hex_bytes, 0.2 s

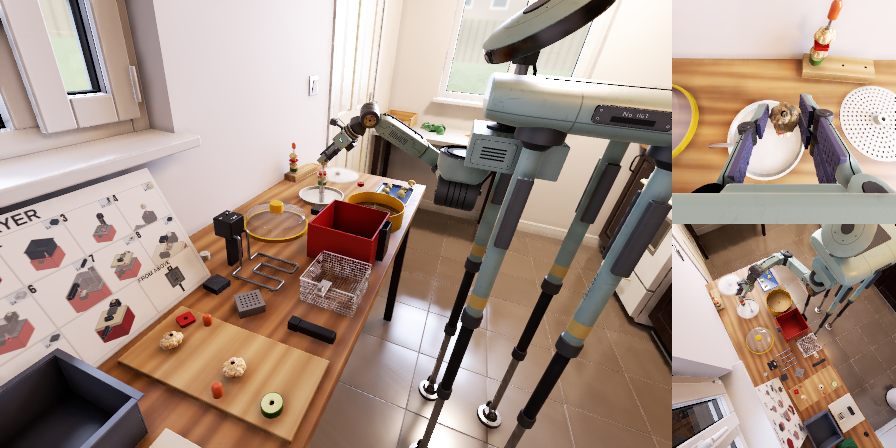R -19 389 1250, -62 74 26, 38 -1 92, 38. Base. Camera 546, 3 48 88, 100 -7 0

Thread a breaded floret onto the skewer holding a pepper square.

7598028BA800800800AFC800800800
